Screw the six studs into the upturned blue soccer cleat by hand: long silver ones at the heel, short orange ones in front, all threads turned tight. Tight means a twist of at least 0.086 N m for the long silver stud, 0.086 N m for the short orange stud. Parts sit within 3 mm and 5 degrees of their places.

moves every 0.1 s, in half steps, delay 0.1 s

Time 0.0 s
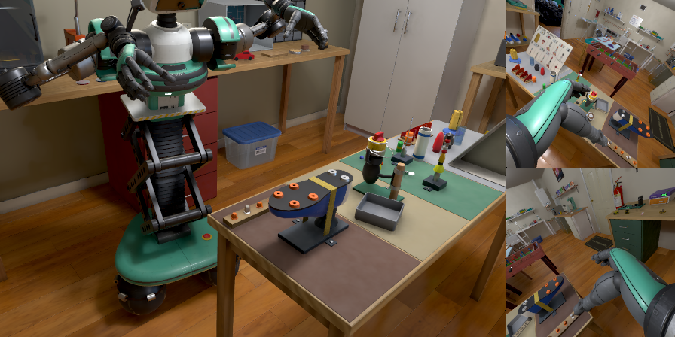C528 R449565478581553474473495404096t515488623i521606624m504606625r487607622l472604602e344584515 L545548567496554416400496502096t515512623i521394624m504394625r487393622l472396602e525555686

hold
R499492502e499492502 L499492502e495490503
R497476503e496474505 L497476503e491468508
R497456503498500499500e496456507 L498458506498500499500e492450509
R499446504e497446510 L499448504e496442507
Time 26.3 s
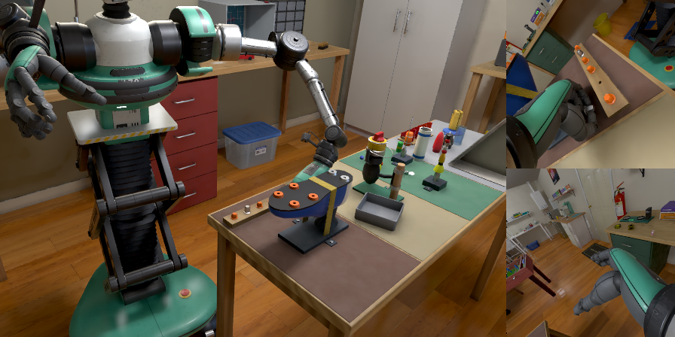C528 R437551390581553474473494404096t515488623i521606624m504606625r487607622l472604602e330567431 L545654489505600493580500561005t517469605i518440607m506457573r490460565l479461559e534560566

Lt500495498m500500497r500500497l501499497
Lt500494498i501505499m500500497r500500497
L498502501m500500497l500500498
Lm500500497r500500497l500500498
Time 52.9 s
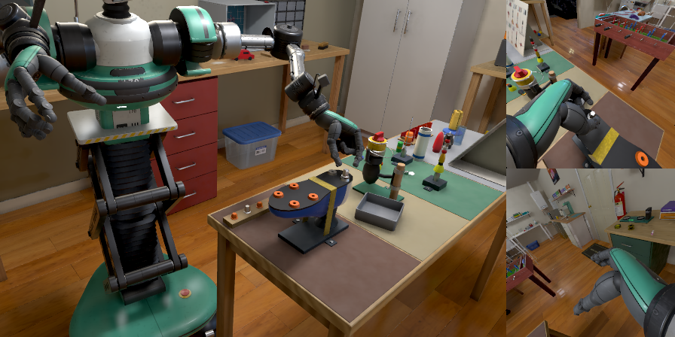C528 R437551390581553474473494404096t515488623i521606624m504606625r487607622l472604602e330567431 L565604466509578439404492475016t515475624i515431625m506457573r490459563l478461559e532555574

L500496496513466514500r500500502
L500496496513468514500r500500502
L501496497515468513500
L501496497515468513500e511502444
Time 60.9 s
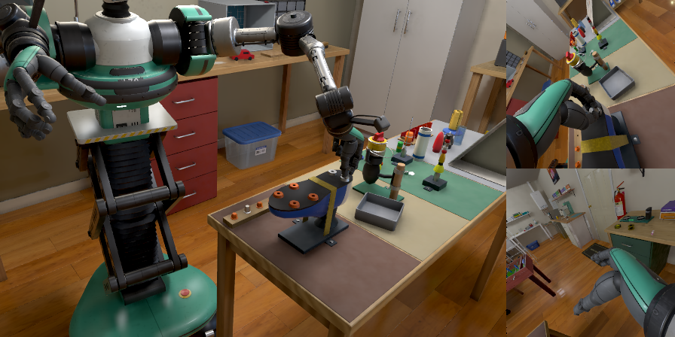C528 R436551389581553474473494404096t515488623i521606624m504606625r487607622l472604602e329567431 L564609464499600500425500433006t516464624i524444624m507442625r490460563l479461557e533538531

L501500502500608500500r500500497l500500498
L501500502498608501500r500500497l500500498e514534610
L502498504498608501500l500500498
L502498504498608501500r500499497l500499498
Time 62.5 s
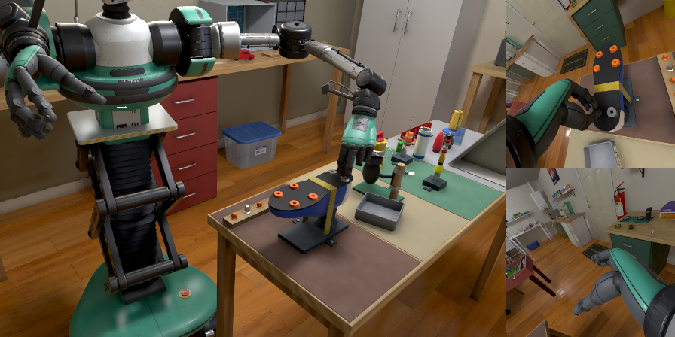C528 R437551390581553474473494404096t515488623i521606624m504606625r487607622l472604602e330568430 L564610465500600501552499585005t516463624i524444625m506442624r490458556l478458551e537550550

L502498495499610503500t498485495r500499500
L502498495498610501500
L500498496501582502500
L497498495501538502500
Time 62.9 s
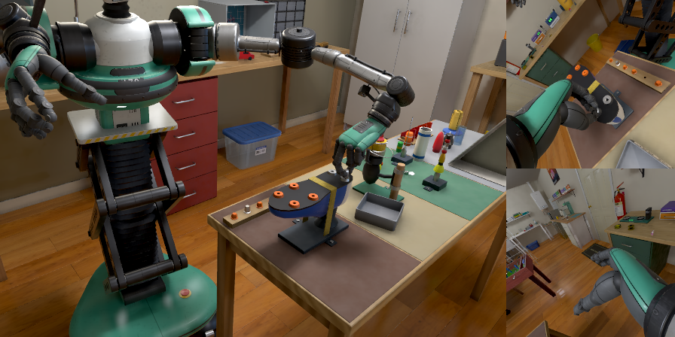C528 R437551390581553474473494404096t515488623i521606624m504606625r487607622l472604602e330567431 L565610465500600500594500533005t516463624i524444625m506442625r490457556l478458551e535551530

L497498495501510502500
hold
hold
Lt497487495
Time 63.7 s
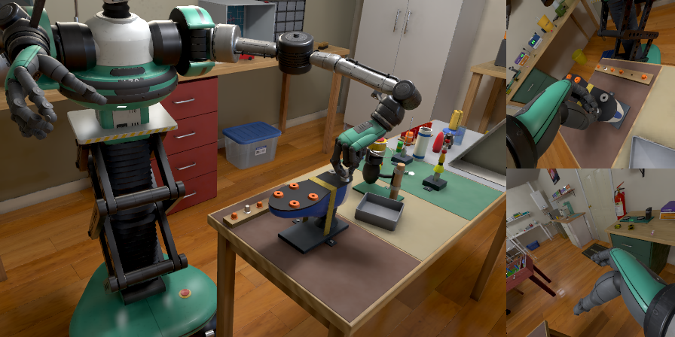C528 R437551390581553474473494404096t515488623i521606624m504606625r487607622l472604602e329567431 L565609465500600500598500518008t516465624i524443625m506441625r490457556l478458551e533552524

L498496496500460500500t500501500i500498500m500498500
L499498498500440500500t499502500i500496500m500496500e518488576
L500498500500418500500t498505500i500494500r500502504l500501501
L501498502498402501500t498505500i500494500m500497500r500501503l501502505
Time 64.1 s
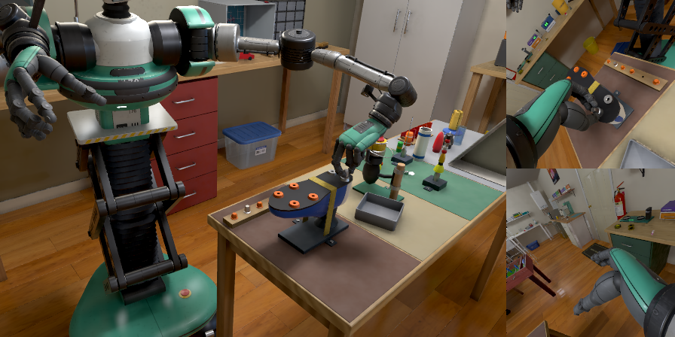C528 R437551389581553474473494404096t515488623i521606624m504606625r487607622l472604602e329567431 L565609465500600501590499543012t517467624i524441625m506438625r490457556l478458551e535551533

L499498503498394501500i500496500r500503504l500501504
L499498503498394501500t500501500i500499500r500501505l500501503e495494608
L498500501500400500500m501499500l501502503
L499500498500406500500r500500504l501502503
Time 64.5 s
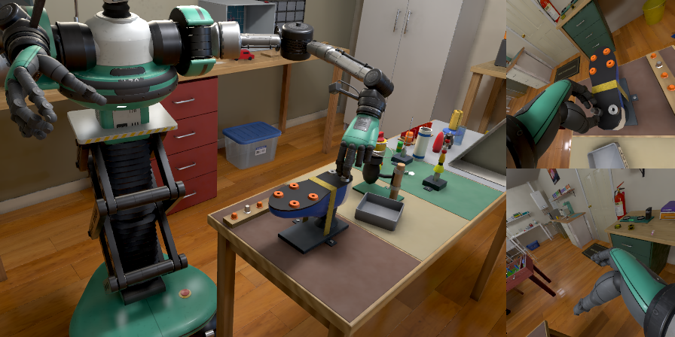C528 R437551390581553474473494404096t515488623i521606624m504606625r487607622l472604602e330568430 L565609465500600501531499595021t515471624i524435625m506436625r490460562l478460555e536549560

L499498498499410498500
L500498500499414498500r500500502
L498498501500414500500l500499501
L500498500500412500500
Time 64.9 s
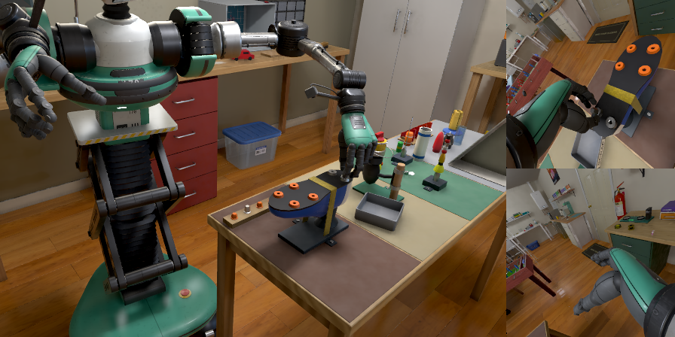C528 R437551390581553474473494404096t515488623i521606624m504606625r487607622l472604602e330568430 L565609465500600501476499597021t515471624i524435625m507435625r490460565l479462558e534550567

L502500499500410500500l500499501e504490485
L502500499500406500500
L502500499502398499500
L500502500504394498500e513476419
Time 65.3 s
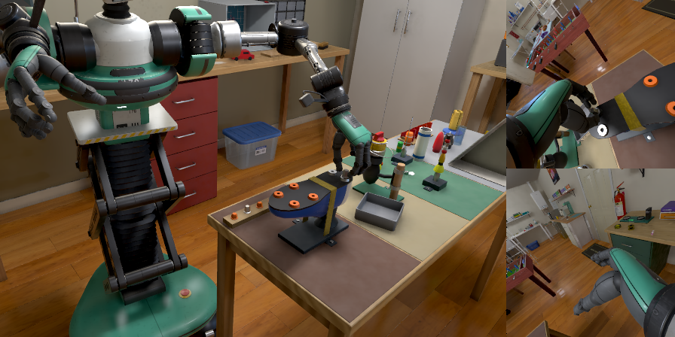C528 R437551390581553474473494404096t515488623i521606624m504606625r487607622l472604602e330567431 L564609465499600500423499564021t515471624i524435625m507435625r490460566l478461559e535549565

L502500499504392498500
L503500501502392499500e503472397
L501502502502392499500
L501498502504392498500
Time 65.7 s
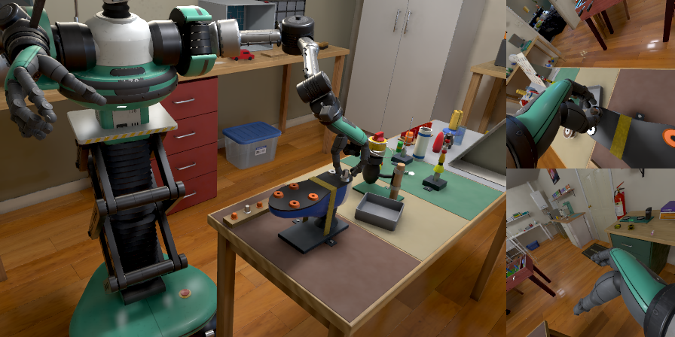C528 R437551389581553474473494404096t515488623i521606624m504606625r487607622l472604602e330567431 L565609465499600499400499493021t515471624i524435625m507435625r490460566l478461559e536544548

L498500501504392500500
L499500498503392501500e480510405
L499502498501392502500
L498502501503392501500e473520418
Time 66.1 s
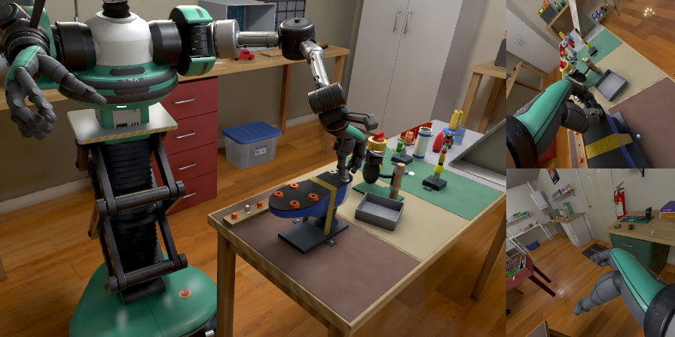C528 R437551390581553474473494404096t515488623i521606624m504606625r487607622l472604602e330568431 L565609465500600499441500419021t515471624i524435625m507435625r490460566l478461559e533545524

L498502501503394501500e467516425
L498500501500424500500
L501498502500466500500
L501498502
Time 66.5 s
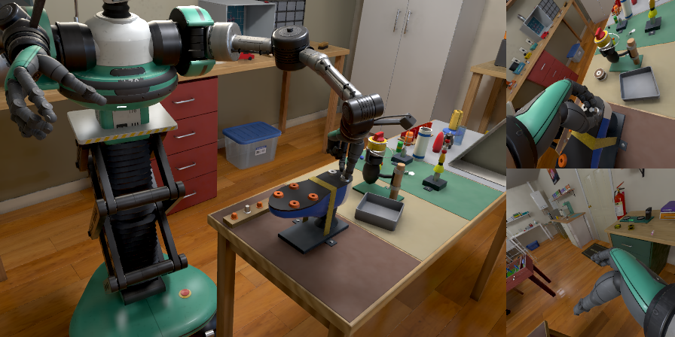C528 R437551389581553474473494404096t515488623i521606624m504606625r487607622l472604602e330567431 L564610464500600500500500400021t515471624i524435625m507435625r490460566l478461559e528548513

hold
Lt500499500
L500500500500502500500t500495500i500503500m500504500
L501500502500504500500
L501500502500506500500t500495500i500503500m500504500
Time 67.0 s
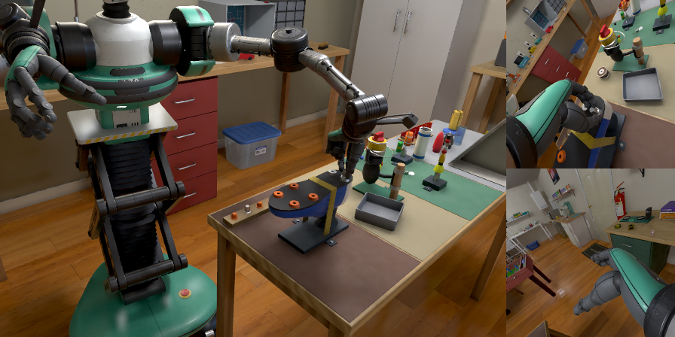C528 R437551389581553474473494404096t515488623i521606624m504606625r487607622l472604602e330567431 L565610465499600500499500400017t515469624i524437625m507437625r490460566l478461559e528548513

L501500502500508500500t500496500i500504500m500504500
L500500500500522500500t500496500m500504500
L500500500500540500500t500501500i500504500m500504500
L500500500500568500500t500497499i500499500m500501500e517476541
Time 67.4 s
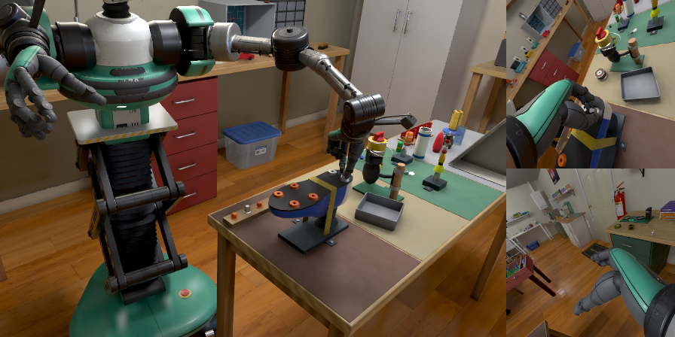C528 R437551389581553474473494404096t515488623i521606624m504606625r487607622l472604602e330567431 L565610465499600500491500400010t515466625i524441625m507440625r490460566l478461559e529548514

L501498502498592501500t500491497i499502499m499503498r500500499l501500499
L499498503498604501500t501484495i499504498m499505497r500500497l501500497
L499498503500606500500t501482494i499506498m499507497e522482585
L499498503500608500500t500483494r500500497
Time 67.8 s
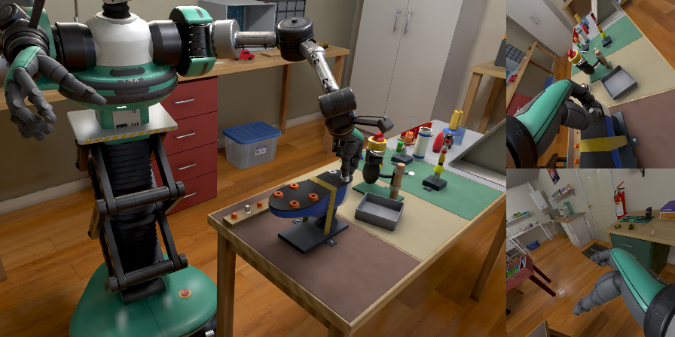C528 R437551389581553474473494404096t515488623i521606624m504606625r487607622l472604602e330567431 L565610464499600500437499423007t516464624i523443624m506442625r490460565l479461558e533543526

L502498504498608501500t499484494m500507497r500500497l501499498e515496599
L502498504498608501500l501499498
L502498504498608501500r500500497l500499498
L503500503498608501500r500500497l500500498
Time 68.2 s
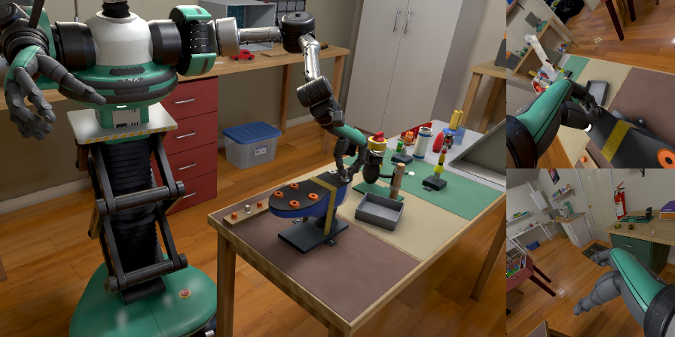C528 R436551389581553474473494404096t515488623i521606624m504606625r487607622l472604602e329567431 L564610464499600500401499490005t517463624i523443624m506442625r490460561l479460555e536542545

L503498503497608499500
L503498503497604499500t498485495r500499497l500499498
L505498502498598501500
L505498502498592501500
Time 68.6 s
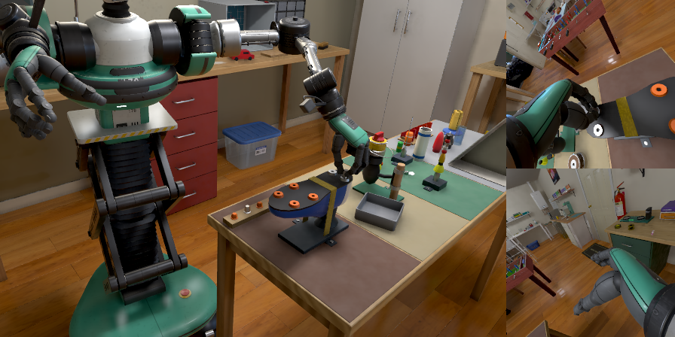C528 R437551390581553474473494404096t515488623i521606624m504606625r487607622l472604602e329567431 L564610465500600501422499562005t517463624i524443624m506442625r490460558l479460553e535548564

L504498500498588501500
L506498499498584501500t498485494i499505498r500499499l500499499
L506500499498584501500
L506500499499586503500
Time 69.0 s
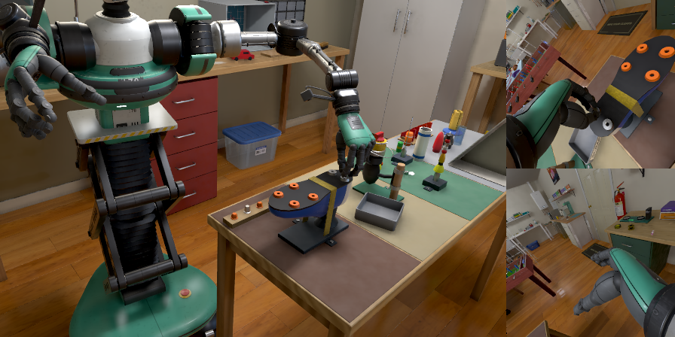C528 R437551390581553474473494404096t515488623i521606624m504606625r487607622l472604602e329567431 L564610465500600501482499598005t517463624i523444624m506442625r490459557l478458551e534550566

L505498497499590503500t497485494r499498499
L505498497497598503500e513494423
L505498497497604503500
L505498496498608501500
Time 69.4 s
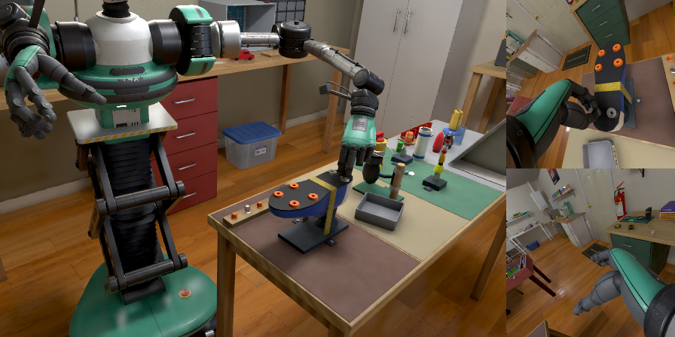C528 R437551390581553474473494404096t515488623i521606624m504606625r487607622l472604602e330568431 L564610466500600501547499588005t516463624i524443624m506441625r490457556l478458551e537549552

L502498495498608501500
L502498495501608502500e479510355
L500498496501592502500
L497498495501554502500
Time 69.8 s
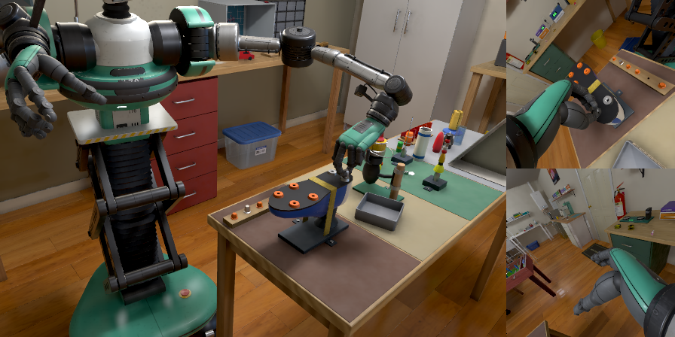C528 R437551390581553474473494404096t515488623i521606624m504606625r487607622l472604602e330568431 L565610465500600500595500530005t516462624i524443624m506441625r490457556l478458551e534551526

Lt497486495
L498498496
hold
hold
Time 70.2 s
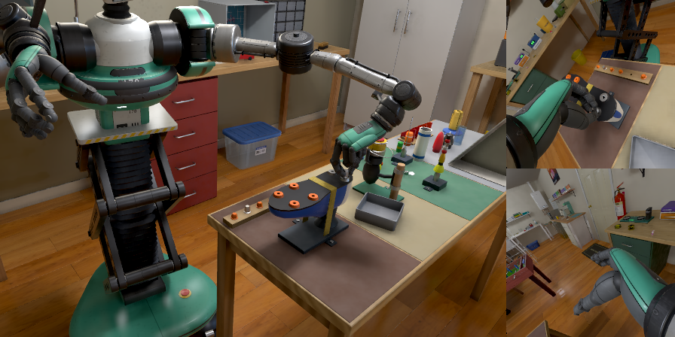C528 R437551390581553474473494404096t515488623i521606624m504606625r487607622l472604602e330568431 L565610465500600500599500516005t516463624i524443624m506441625r490457556l478458551e533552523

Lt498491497i499503499m500505498
L497496497500494500500t500498500i500501500m500501500
L497496497500488500500t500501500i500499500m500499500
L497496497501480502500t500501500i500498500m500498500
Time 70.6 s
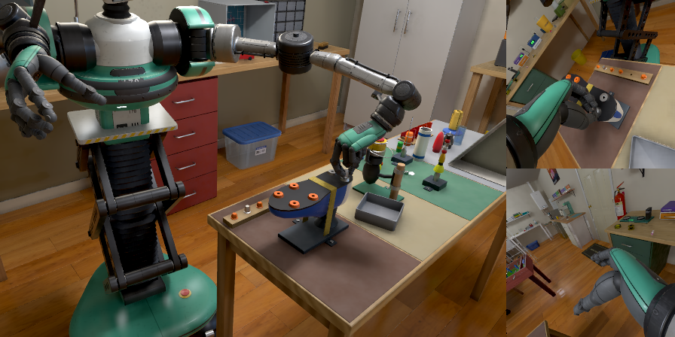C528 R437551390581553474473494404096t515488623i521606624m504606625r487607622l472604602e330568431 L565610465500600500598500518007t516464625i524443624m506441625r490457556l478458551e533552525

L497496497501460502500t499501499i500497500m500497500
L499498498500438500500t499501499i500497500m500497500
L501498502500418500500t499502499i500497500m500497500e516486605
L501498502500402500500i500499500
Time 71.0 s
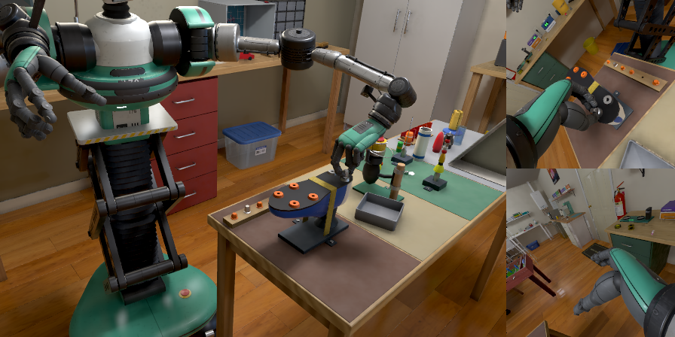C528 R437551389581553474473494404096t515488623i521606624m504606625r487607622l472604602e330568431 L564610465500600501587500549013t516467624i524440624m506438625r490457556l478458551e536550539

L499498503498394501500t500503500i500499500r500501501l500500501
L498498501497394499500i500498501m500499500r500502504l500502504
L498498501499400498500t499502500i500497501l500501503e490496588
L500498500499408498500i500497501m500499500r500501506l500501504
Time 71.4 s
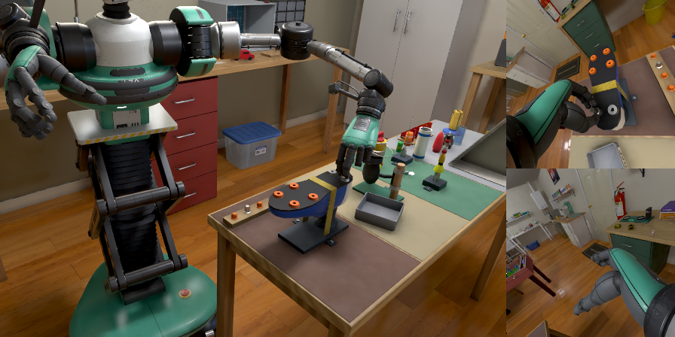C528 R437551390581553474473494404096t515488623i521606624m504606625r487607622l472604602e330568431 L564609465500600501539499592017t516470624i524439624m506436625r490458557l478458552e536550557

L499498498498412501500
L499500498498414501500r500500504l501502504
L500500500500414500500l501502503
L500500500502412499500r500500502l501501503
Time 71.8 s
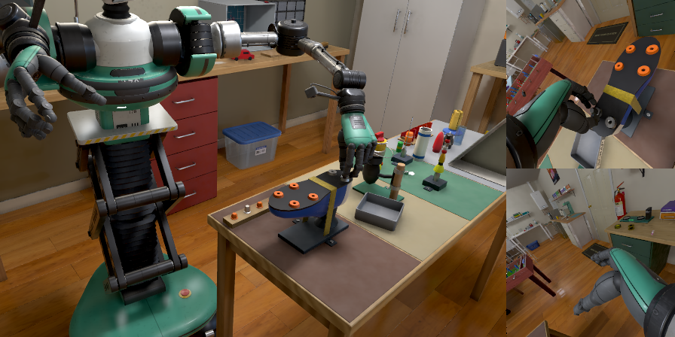C528 R437551390581553474473494404096t515488623i521606624m504606625r487607622l472604602e330568431 L564609465499600500476500597020t515471624i524436625m506435625r490459563l478460556e534550567

L502500499502410499500r500500502
L502500499502404499500
L502500499502398499500r500501501
L502500499501394497500
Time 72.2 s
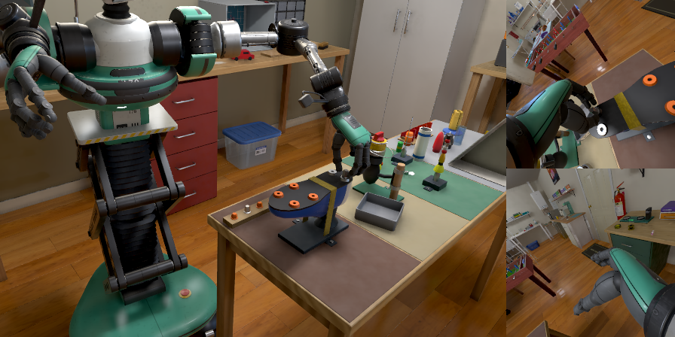C528 R437551390581553474473494404096t515488623i521606624m504606625r487607622l472604602e330568431 L564609465499600500423499564020t515471624i524436625m506435625r490459565l478461559e535549565

L502500499502392499500
L502500499502392499500e504478399
L503500501504392500500
L501500502504392500500e490484397
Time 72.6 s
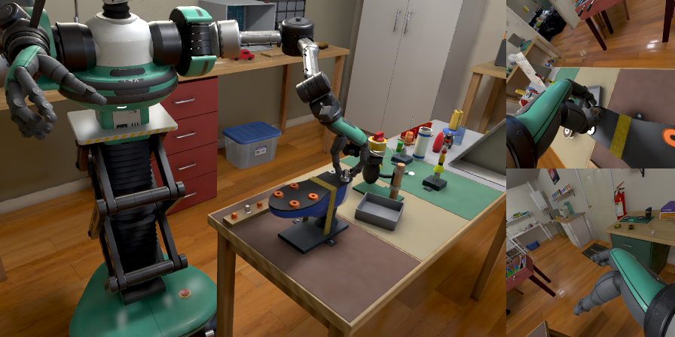C528 R437551390581553474473494404096t515488623i521606624m504606625r487607622l472604602e330568431 L565609465499600499400499493020t515471624i524436625m506435625r490460566l478461559e536545548

L498502501503392501500
L500498500503392501500
L500502500503392501500e477516412
L498502501503392501500
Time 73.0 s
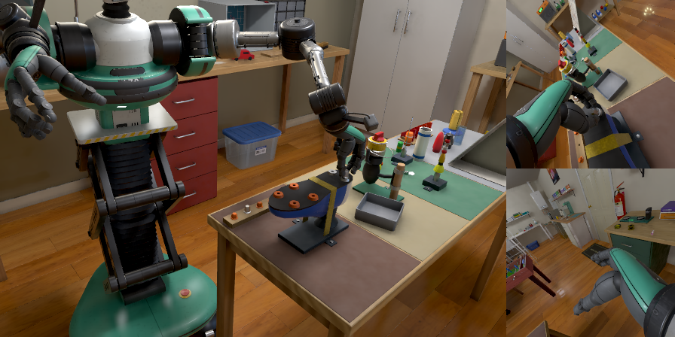C528 R437551390581553474473494404096t515488623i521606624m504606625r487607622l472604602e330567431 L565609465499600499441499419020t515471624i524436625m506435625r490460566l478461559e533546524

L498502501502394499500e470516426
L498500501502424499500
L500498500500466500500
hold
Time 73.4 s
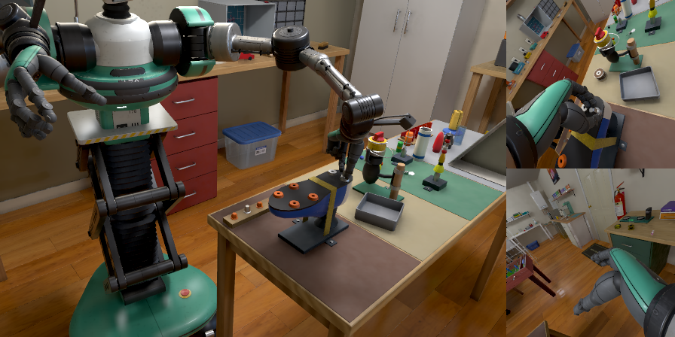C528 R437551389581553474473494404096t515488623i521606624m504606625r487607622l472604602e330567431 L565610465500600500499500400020t515471624i524436625m506435625r490460566l478461559e528548513

hold
hold
hold
L500498500500502500500t500498500i500503500m500504500
L501498502500504500500t500497500i500504500m500505500
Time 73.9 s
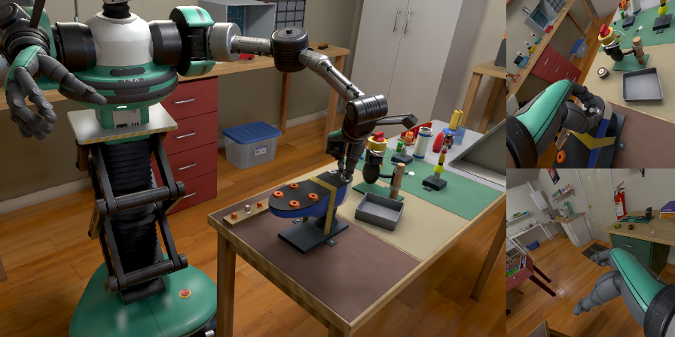C528 R437551389581553474473494404096t515488623i521606624m504606625r487607622l472604602e330567431 L565610465499600500500500400020t515471624i524436625m506435625r490460566l478461559e528548513

L501498502500508500500i500504500
L501500502500512500500t500497500i500505500m500505500
L500500500500528500500i500504500m500504500
L500500500500548500500t500497501e511478528
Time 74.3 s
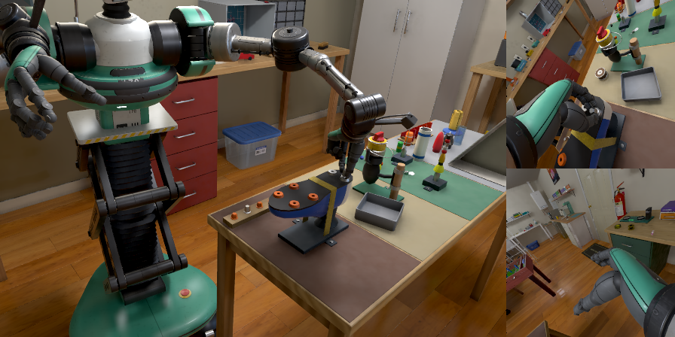C528 R437551390581553474473494404096t515488623i521606624m504606625r487607622l472604602e330567431 L565610465499600500495500400012t515468624i524440625m506440625r490460566l478461559e529548514

L500500500500574500500t500499500i500501500m500501499
L500500500500594500500t500494498i499502499m500503498r500500499l500500499
L500500500498606501500t501487495i499505498m499506497r500500497l501500497
L500498500498608501500t500485494i499506497m499507496e521480587
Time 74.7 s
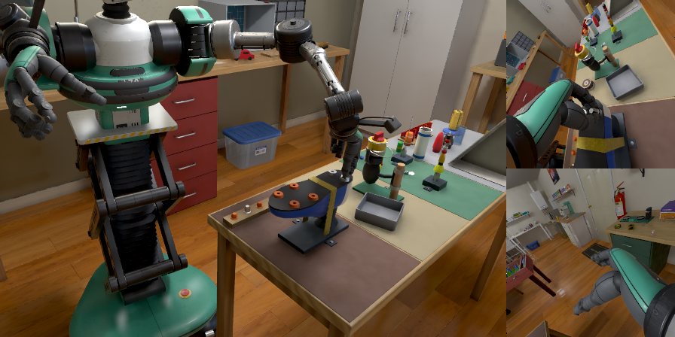C528 R437551389581553474473494404096t515488623i521606624m504606625r487607622l472604602e330567431 L565610465499600500448500415009t516467624i523443625m506442625r490460566l478461559e532543523

L499498503500608500500t500485495i499506498m500508497r500500497
L499498503500608500500r500500497l501499498
L499498503498608501500l501499498
L499498503498608501500r500500497l500500498e502518605
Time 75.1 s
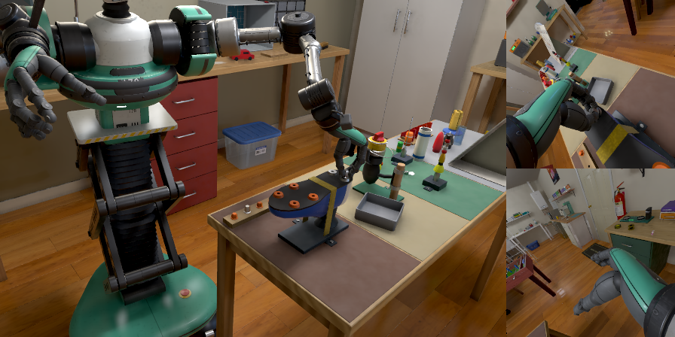C528 R437551389581553474473494404096t515488623i521606624m504606625r487607622l472604602e329567431 L565610464499600501401499486006t516465624i523445624m507443625r490460562l479460555e536543547

L499498503498608501500r500499497l500500498
L501498502498606501500
L501498502498602501500t499486495r500499497l500499498
L501498502498598501500
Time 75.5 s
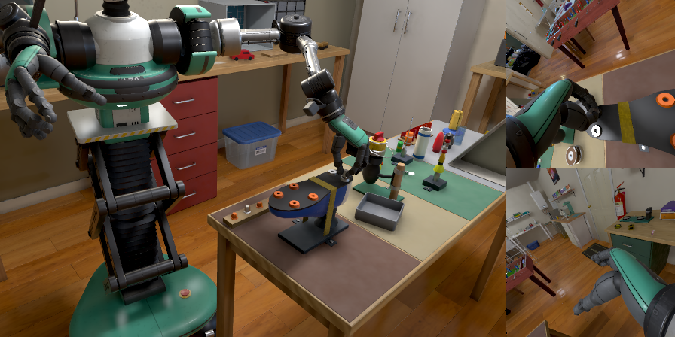C528 R437551390581553474473494404096t515488623i521606624m504606625r487607622l472604602e329567431 L564610465500600501419499559006t517465624i523445625m507443625r490459559l479460553e535547564

L501498502498592501500
L502498504498586501500m499508496r500499499l500499499
L503498503499582503500
L503500501499584503500
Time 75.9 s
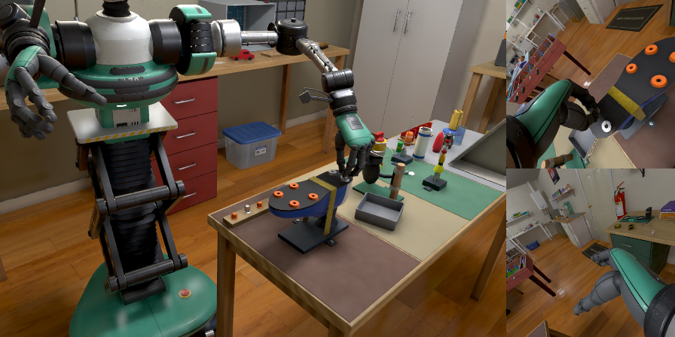C528 R437551389581553474473494404096t515488623i521606624m504606625r487607622l472604602e329567431 L564610465501600501465499594006t516464624i523445625m507443625r490459557l478459552e534549568

L503498501499586503500t498487495r500499499
L503498501499592503500
L503500501499600503500
L502498499499606503500
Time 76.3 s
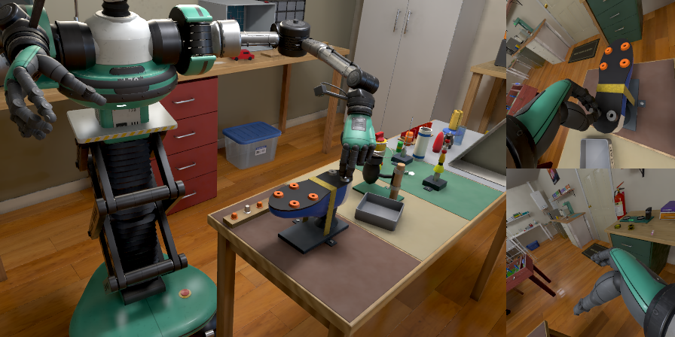C528 R436551390581553474473494404096t515488623i521606624m504606625r487607622l472604602e329567431 L564610465501600501526499596006t516464623i523445625m507443625r490458556l478458551e536549560

L502498499500608504500
L502498499500610504500
L501498497501608502500
L499498498501582502500
